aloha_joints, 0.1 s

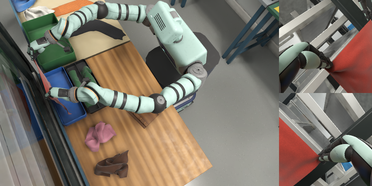R joints 119 50 -59 59 66 -68 61, 833 -174 1072, 54 -1 -84, 84 0 54, 0, tips 15 38 105, 19 44 106, 5 36 104. L joints 122 42 -66 48 93 -40 24, 834 45 1071, 52 -34 -79, -71 34 -61, 0, tips 11 -40 104, 18 -39 104, 3 -41 107. Torso joints 73. Base. Camera 741 506 1938, -27 -31 -91, -87 49 8
[2.136, 0.730, -1.153, 0.844, 1.622, -0.697, 0.418, 0.00, 0.011, -0.040, 0.104, 0.018, -0.039, 0.104, 0.003, -0.041, 0.107, 2.081, 0.866, -1.035, 1.034, 1.150, -1.184, 1.064, 0.00, 0.015, 0.038, 0.105, 0.019, 0.044, 0.106, 0.005, 0.036, 0.104, 0.073, 0.000, 0.000, 0.000]

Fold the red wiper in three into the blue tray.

[2.136, 0.727, -1.151, 0.838, 1.623, -0.697, 0.413, 0.00, 0.015, -0.062, 0.095, 0.015, -0.025, 0.098, 0.004, -0.031, 0.101, 2.080, 0.866, -1.035, 1.031, 1.150, -1.181, 1.062, 0.00, 0.015, 0.063, 0.094, 0.015, 0.025, 0.097, 0.004, 0.031, 0.101, 0.073, 0.000, 0.000, 0.000]
